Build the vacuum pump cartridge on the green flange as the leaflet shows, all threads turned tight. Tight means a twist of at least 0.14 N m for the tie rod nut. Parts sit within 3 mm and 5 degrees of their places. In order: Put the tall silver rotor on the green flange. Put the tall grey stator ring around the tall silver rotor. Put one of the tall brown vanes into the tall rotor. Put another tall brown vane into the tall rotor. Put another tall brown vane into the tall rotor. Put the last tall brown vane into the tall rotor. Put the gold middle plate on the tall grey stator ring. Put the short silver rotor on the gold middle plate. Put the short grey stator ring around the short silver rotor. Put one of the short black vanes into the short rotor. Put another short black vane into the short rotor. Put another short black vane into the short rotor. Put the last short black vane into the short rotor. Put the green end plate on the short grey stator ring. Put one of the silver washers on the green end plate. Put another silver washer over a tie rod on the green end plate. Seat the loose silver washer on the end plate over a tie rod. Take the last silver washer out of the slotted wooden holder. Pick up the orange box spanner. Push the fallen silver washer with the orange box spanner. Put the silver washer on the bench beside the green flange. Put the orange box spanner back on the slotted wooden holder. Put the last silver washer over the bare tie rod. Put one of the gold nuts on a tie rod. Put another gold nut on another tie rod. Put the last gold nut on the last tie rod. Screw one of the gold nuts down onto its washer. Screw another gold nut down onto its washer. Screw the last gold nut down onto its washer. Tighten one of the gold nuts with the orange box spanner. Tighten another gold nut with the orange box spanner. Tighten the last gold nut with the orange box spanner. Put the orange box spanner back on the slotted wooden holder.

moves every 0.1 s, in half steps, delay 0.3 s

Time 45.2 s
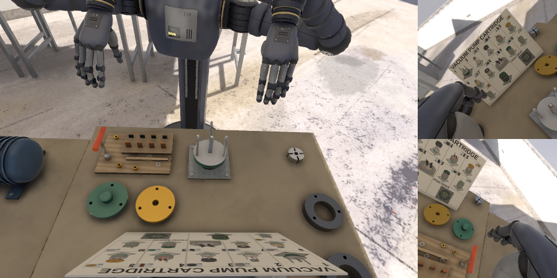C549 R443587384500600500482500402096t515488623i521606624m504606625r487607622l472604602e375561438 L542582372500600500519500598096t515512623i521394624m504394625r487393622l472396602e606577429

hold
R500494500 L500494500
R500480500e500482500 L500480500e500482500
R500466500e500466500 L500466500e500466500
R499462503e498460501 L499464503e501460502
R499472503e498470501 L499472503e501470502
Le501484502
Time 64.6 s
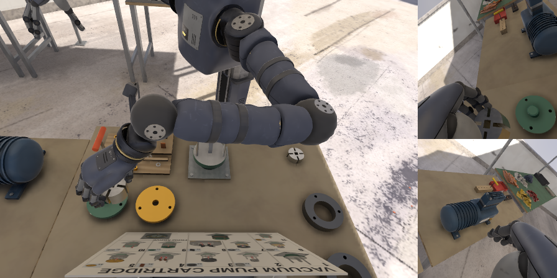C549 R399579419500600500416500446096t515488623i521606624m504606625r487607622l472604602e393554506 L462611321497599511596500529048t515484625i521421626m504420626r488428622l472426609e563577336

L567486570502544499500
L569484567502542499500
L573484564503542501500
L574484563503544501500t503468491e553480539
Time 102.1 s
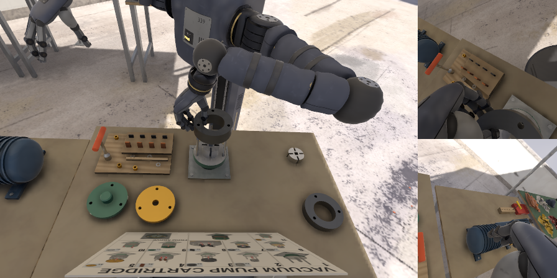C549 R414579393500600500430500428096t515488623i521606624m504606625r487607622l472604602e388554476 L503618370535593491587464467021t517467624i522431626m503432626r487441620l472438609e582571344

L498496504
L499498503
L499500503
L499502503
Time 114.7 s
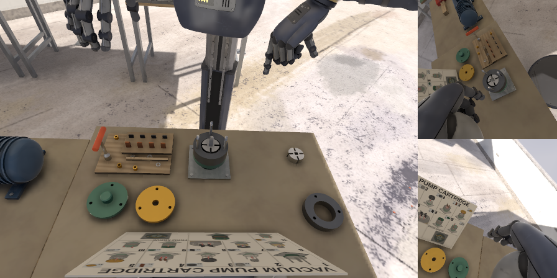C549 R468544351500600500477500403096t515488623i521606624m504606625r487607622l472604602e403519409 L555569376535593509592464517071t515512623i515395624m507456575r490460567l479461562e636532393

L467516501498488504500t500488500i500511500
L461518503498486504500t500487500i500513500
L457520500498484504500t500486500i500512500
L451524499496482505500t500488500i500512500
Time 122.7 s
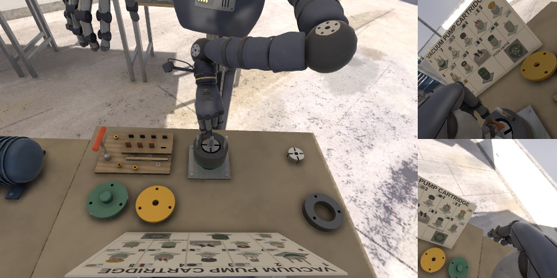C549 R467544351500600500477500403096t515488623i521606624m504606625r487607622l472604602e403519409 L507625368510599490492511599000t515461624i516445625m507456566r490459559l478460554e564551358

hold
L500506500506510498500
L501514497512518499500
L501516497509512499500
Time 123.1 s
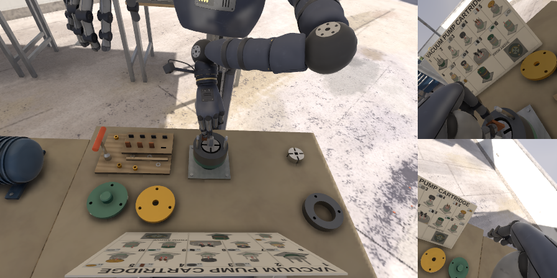C549 R467544351500600500477500403096t515488623i521606624m504606625r487607622l472604602e403519409 L507625368510599490492511599000t515461624i516445625m507456566r490459559l478460554e564551358

L502514499
L500512500
L498510501
L498508501
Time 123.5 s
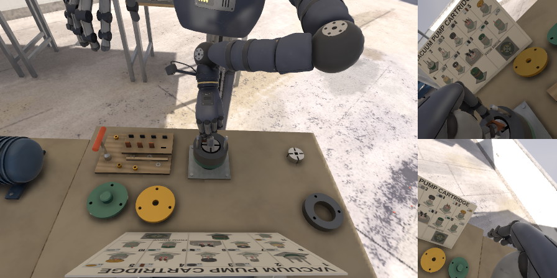C549 R468544351500600500477500403096t515488623i521606624m504606625r487607622l472604602e403519409 L507628368510599495501505600000t515461624i516445625m507456566r490459559l478460554e567551358

L500506500
L502506499
hold
L501502502
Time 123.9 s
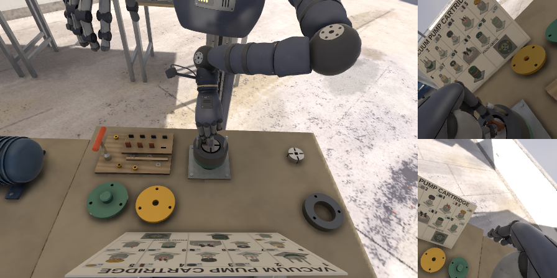C549 R467544351500600500477500403096t515488623i521606624m504606625r487607622l472604602e403519409 L507630368510599495501505600000t515461624i516445625m507456566r490459559l478460554e567552358

hold
hold
L500502500
hold
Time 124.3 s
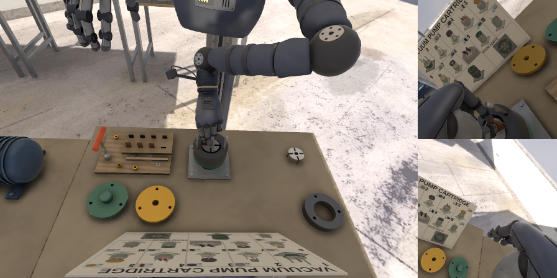C549 R467544351500600500477500403096t515488623i521606624m504606625r487607622l472604602e403519409 L507630368510599495501505600000t515461624i516445625m507456566r490459559l478460554e567553358

L500494500
L500486500
L500482500
L500480500e502482496
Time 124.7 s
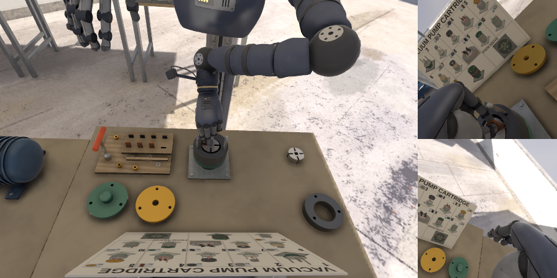C549 R467544351500600500477500403096t515488623i521606624m504606625r487607622l472604602e403519409 L507630368510599495501505600000t515461624i516445626m507456566r490459559l478460554e567552358

L500480500
L500484500
L500490500
hold
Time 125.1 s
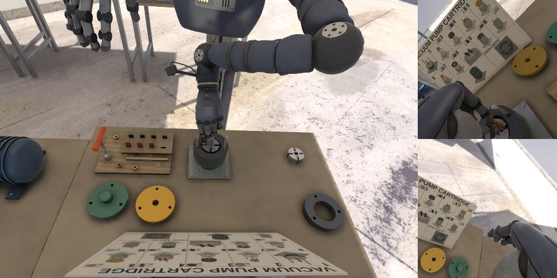C549 R467544351500600500477500403096t515488623i521606624m504606625r487607622l472604602e403519409 L507626368510599495501505600000t515461624i516445626m507456566r490459559l478460554e567549358

hold
hold
hold
L499508503497502499500
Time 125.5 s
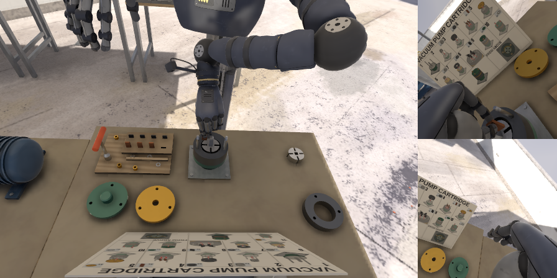C549 R467544351500600500477500403096t515488623i521606624m504606625r487607622l472604602e403519409 L507625368510599495501505600000t515461624i516445626m507456566r490459559l478460554e567549357

L499516503496504501500
L498518501497502499500
L500516500
L501514502
L500510500
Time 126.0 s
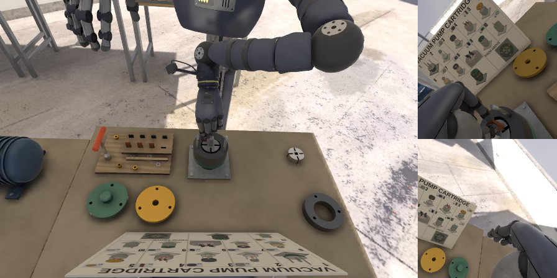C549 R467544351500600500477500403096t515488623i521606624m504606625r487607622l472604602e403519409 L507627368510599493502507600000t515461624i516445626m507456566r490459559l478460554e566551358

L500506500
L500506500
L500506500
L500504500
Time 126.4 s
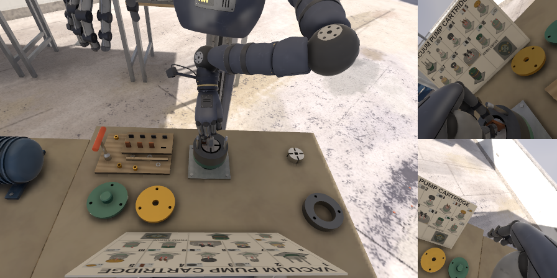C549 R467544351500600500477500403096t515488623i521606624m504606625r487607622l472604602e403519409 L507630368511599493502507600000t515461624i516445626m507456566r490459559l478460554e566552358

hold
hold
L501494502
L501486502
L500482500e501484497
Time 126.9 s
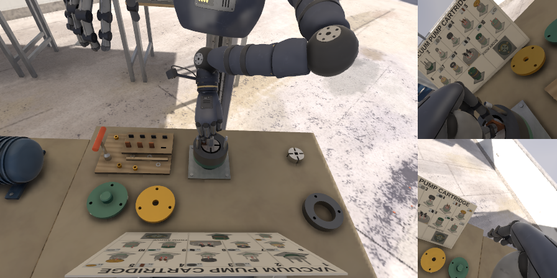C549 R467544351500600500477500403096t515488623i521606624m504606625r487607622l472604602e403519409 L507630368511599493502507600000t515461624i516445626m507456566r490459559l478460554e566553358

L500482500e501484497
L500482500e499484498
L500484500e502490499
L500490500
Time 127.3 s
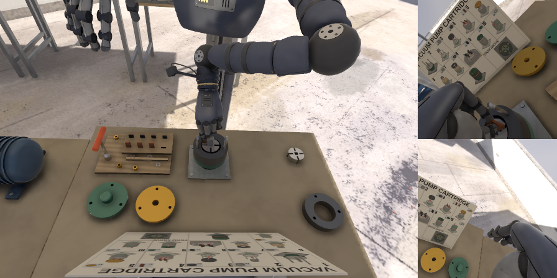C549 R467544351500600500477500403096t515488623i521606624m504606625r487607622l472604602e403519409 L507627368510599493502507600000t515461624i516445626m507456566r490459559l478460554e566550358

L500496500
hold
hold
hold
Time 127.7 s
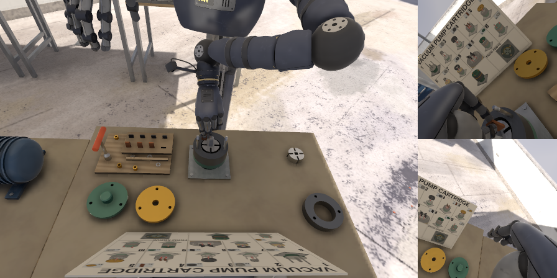C549 R467544351500600500477500403096t515488623i521606624m504606625r487607622l472604602e403519409 L507625368511599493502507600000t515461624i516445626m507456566r490459559l478460554e566549357

L502508499495498506500
L503516498493498512500
L503518501496498508500
L503516501
L500514500
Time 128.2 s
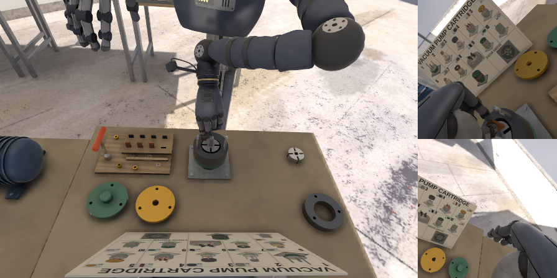C549 R467544351500600500477500403096t515488623i521606624m504606625r487607622l472604602e403519409 L507626368508599491501509600000t515461624i516445626m507456566r490459559l478460554e567550358

L497510499
L498508501
L501506502
L503506501
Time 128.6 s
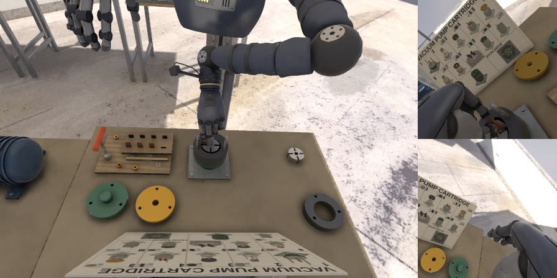C549 R467544351500600500477500403096t515488623i521606624m504606625r487607622l472604602e403519409 L507629367505599489500511599000t515461624i516445626m507456566r490459559l478460554e567553358

hold
L500504500
L500504500
hold
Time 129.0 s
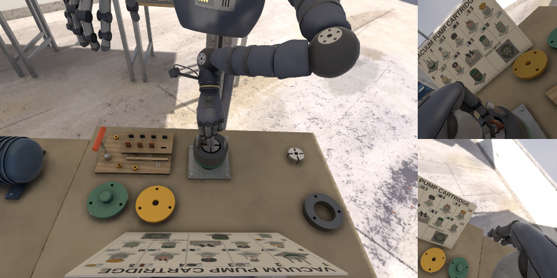C549 R467544351500600500477500403096t515488623i521606624m504606625r487607622l472604602e403519409 L507630367505599489500511599000t515461624i516445626m507456566r490459559l478460554e567554358

hold
L503496501
L503488501e501488497
L502482499e501484497
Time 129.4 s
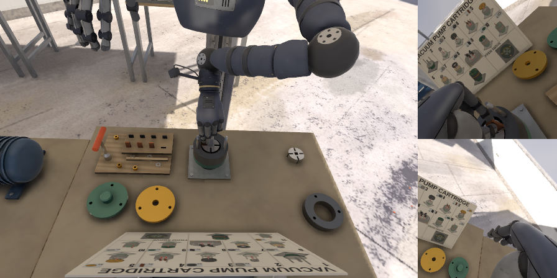C549 R467544351500600500477500403096t515488623i521606624m504606625r487607622l472604602e403519409 L507630367505599489500511599000t515461624i516445626m507456566r490459559l478460554e567554358

L500480500e505486497
L500480500e505486497
L500484500
L500490500
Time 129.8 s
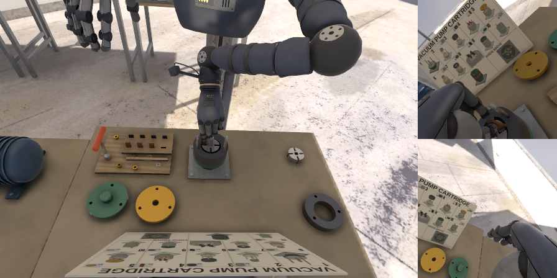C549 R467544351500600500477500403096t515488623i521606624m504606625r487607622l472604602e403519409 L507627367505599489500511599000t515461624i516445626m507456566r490459559l478460554e567551358

hold
hold
hold
hold
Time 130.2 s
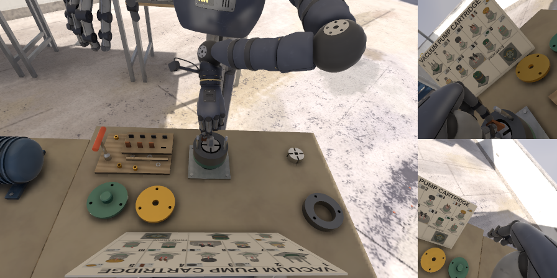C549 R467544351500600500477500403096t515488623i521606624m504606625r487607622l472604602e403519409 L507625367505599490500510599000t515461624i516445626m507456566r490459559l478460554e568550358

L498508504498498497500
L497514507498496494500
L498516504
L498516501501500497500
L501514502
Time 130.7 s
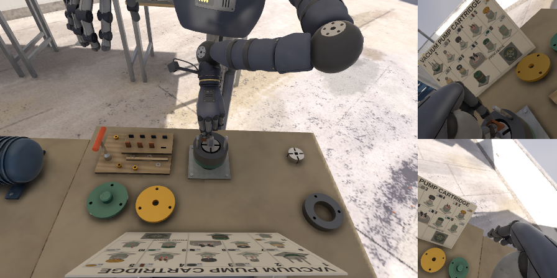C549 R467544351500600500477500403096t515488623i521606624m504606625r487607622l472604602e403519409 L507627368508599489499511599000t515461624i516445626m507456566r490459559l478460554e565551358

L501510502
L500508500
L500506500
L500506500
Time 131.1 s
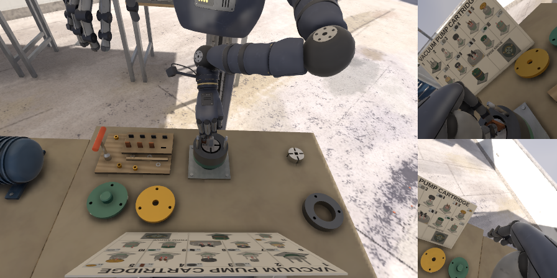C549 R468544351500600500477500403096t515488623i521606624m504606625r487607622l472604602e403519409 L507630368509599489499511599000t515461624i516445626m507456566r490459559l478460554e564553358

hold
L500504500
hold
hold
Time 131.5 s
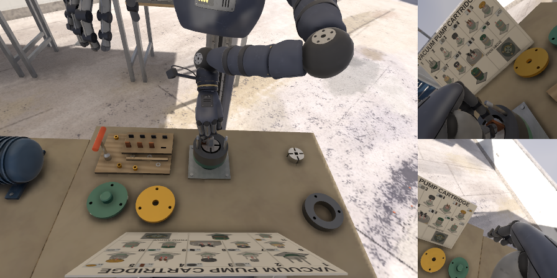C549 R467544351500600500477500403096t515488623i521606624m504606625r487607622l472604602e403519409 L507630368509599489499511599000t515461624i516445626m507456566r490459559l478460554e564554358

L501494502
L501486502
L502482499e501484497
L500480500
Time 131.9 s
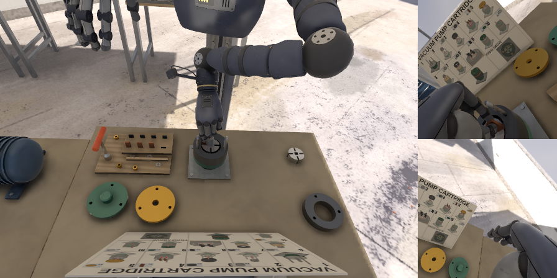C549 R467544351500600500477500403096t515488623i521606624m504606625r487607622l472604602e403519409 L507630368509599489499511599000t515461624i516445626m507456566r490459559l478460554e565554358

L500480500
L500484500
L500492500
L500496500
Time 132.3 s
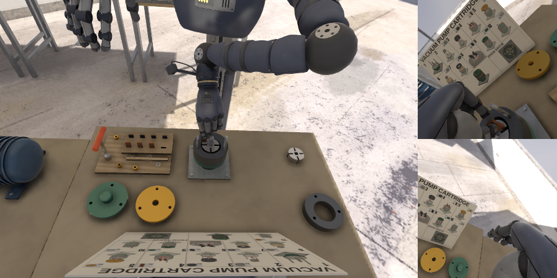C549 R467544351500600500477500403096t515488623i521606624m504606625r487607622l472604602e403519409 L507626368509599489499511599000t515461624i516445626m507456566r490459559l478460554e565551358

hold
hold
hold
L500508500498504501500
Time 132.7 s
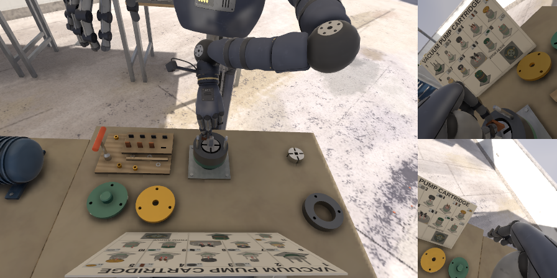C549 R467544351500600500477500403096t515488623i521606624m504606625r487607622l472604602e403519409 L507625368509599489499511599000t515461624i516445626m507456566r490459559l478460554e565550358

L503516501497506502500
L503518501
L500518500498502501500
L498514501
L500510500
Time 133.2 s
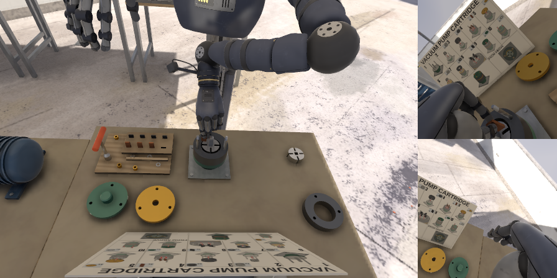C549 R467544351500600500477500403096t515488623i521606624m504606625r487607622l472604602e403519409 L508627368508599487502513599000t515461624i516445626m507456566r490459559l478460554e565552358

hold
hold
hold
hold
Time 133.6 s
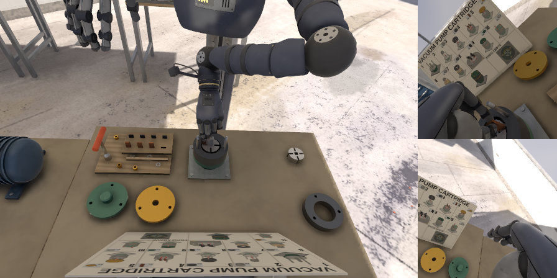C549 R467544351500600500477500403096t515488623i521606624m504606625r487607622l472604602e403519409 L507630368508599487502513599000t515461624i516445626m507456566r490459559l478460554e565553358

L499500503
L499502503
L500504500
L500506500
L500506500
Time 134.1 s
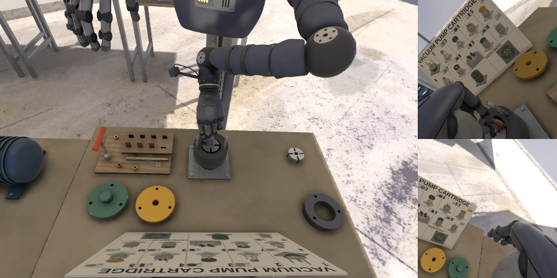C549 R467544351500600500477500403096t515488623i521606624m504606625r487607622l472604602e403519409 L507630368508599487502513599000t515461624i516445626m507456566r490459559l478460554e565554358

hold
hold
L500500500
L500496500e499492498
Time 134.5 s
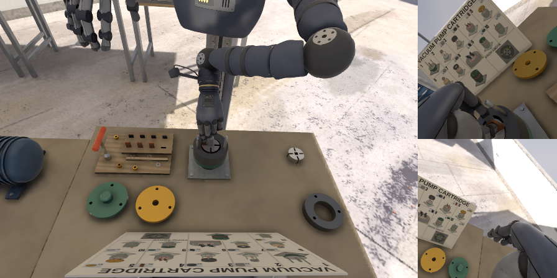C549 R468544351500600500477500403096t515488623i521606624m504606625r487607622l472604602e403519409 L507631368508599487502513599000t515460624i516445626m507456566r490459559l478460554e565554358

L502498499502494499500e493494500
L500498500500488500500
hold
hold
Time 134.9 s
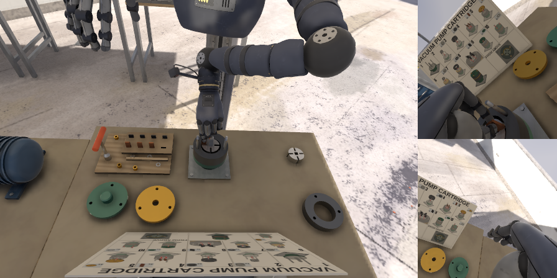C549 R467544351500600500477500403096t515488623i521606624m504606625r487607622l472604602e403519409 L507630368508599487500513599000t515461624i516445626m507456566r490459559l478460554e564553358

hold
L503500501
hold
L502502499
L502504499
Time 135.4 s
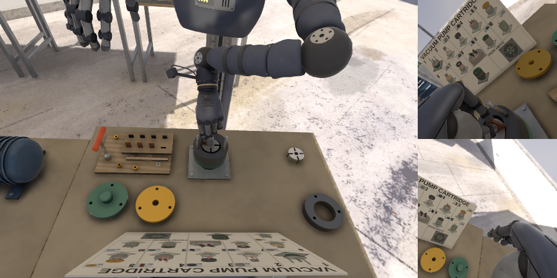C549 R467544351500600500477500403096t515488623i521606624m504606625r487607622l472604602e403519409 L507630368508599487497513599000t515461624i516445626m507456566r490459559l478460554e564554358

L500504500
L500504500500498500500
hold
hold
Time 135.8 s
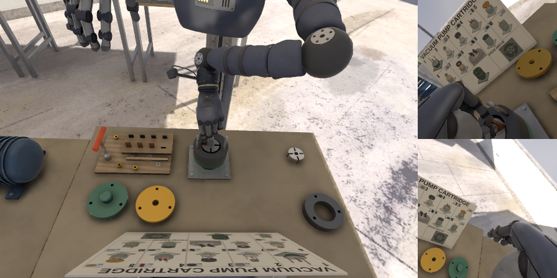C549 R467544351500600500477500403096t515488623i521606624m504606625r487607622l472604602e403519409 L508631368508599487497513599000t515461624i516445626m507456566r490459559l478460554e564554358

hold
L498510501
L498518501
L500520500
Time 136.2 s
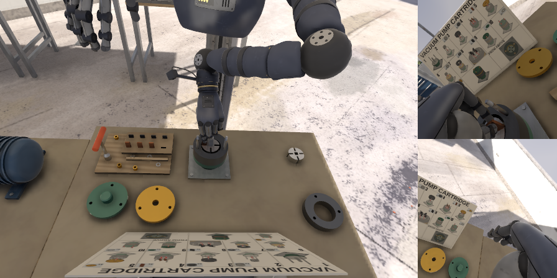C549 R467544351500600500477500403096t515488623i521606624m504606625r487607622l472604602e403519409 L508631368508599487496513599000t515461624i516445626m507456566r490459559l478460554e564555358

L500520500
hold
hold
L500502500
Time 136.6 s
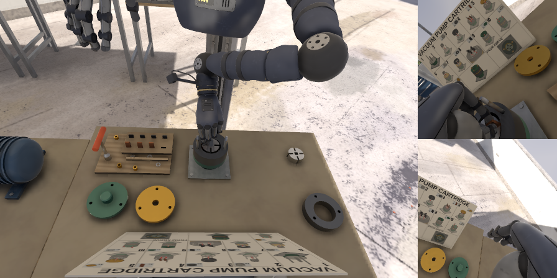C549 R467544351500600500477500403096t515488623i521606624m504606625r487607622l472604602e403519409 L507635368508599487496513599000t515460624i516445626m507456566r490459559l478460554e563557359

hold
Lt501497499i501505498
Lt500499500i500502500
Lt500501500i500499500
Lt500502500i500498500
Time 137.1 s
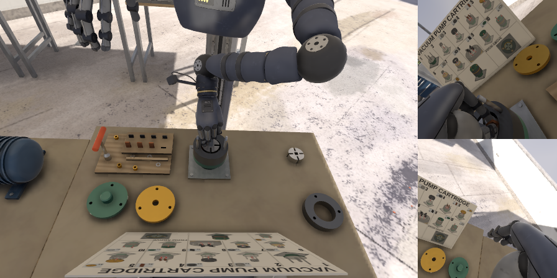C549 R467544351500600500477500403096t515488623i521606624m504606625r487607622l472604602e403519409 L507635368508599487496513599000t515460624i516445626m507456566r490459559l478460554e563558359

Lt500504500i500497499
Lt500505500i499496499
Lt500506501i499497500
Lt500506501
